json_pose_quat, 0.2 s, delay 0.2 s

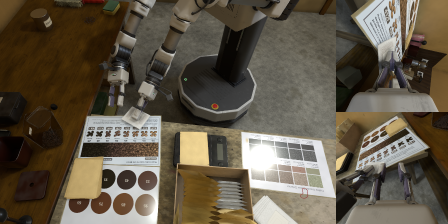R 800 99 32, 62 70 -35, 60 -71 -37, 32. L 766 193 17, 82 35 -45, 41 18 90, 0. Camera 964 653 787, -34 -43 -84, -79 62 0
{"right": {"position": [0.800, 0.099, 0.032], "rotation": [0.334, -0.802, -0.182, -0.460], "gripper": 0.032}, "left": {"position": [0.766, 0.193, 0.017], "rotation": [0.291, 0.469, 0.709, 0.439], "gripper": 0.000}}

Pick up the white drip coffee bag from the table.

{"right": {"position": [0.773, 0.094, 0.031], "rotation": [0.428, -0.815, -0.100, -0.377]}, "left": {"position": [0.766, 0.193, 0.016], "rotation": [0.291, 0.469, 0.709, 0.438]}}
